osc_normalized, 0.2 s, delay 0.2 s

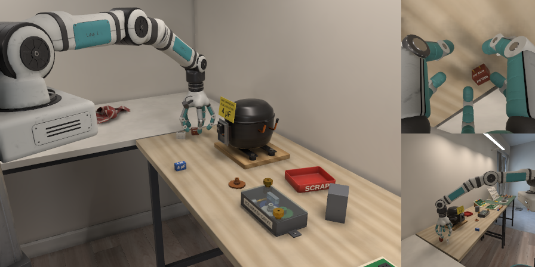R 760 200 50, 0 0 -100, 54 84 0, 73, tips 0 -45 147, 42 -14 147, 26 36 147, -26 36 146, -42 -14 147. Base. Camera -208 -804 550, 65 67 -36, 71 -71 -3

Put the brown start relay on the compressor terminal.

[0.004, 0.010, -0.020, 0.000, 0.000, 0.000, 0.07, 0.000, 0.000, 0.000, 0.000, 0.000, 0.000, 0.000, 0.000, 0.000, 0.000, 0.000, 0.000, 0.000, 0.000, 0.000, 0.000, 0.000, 0.000]
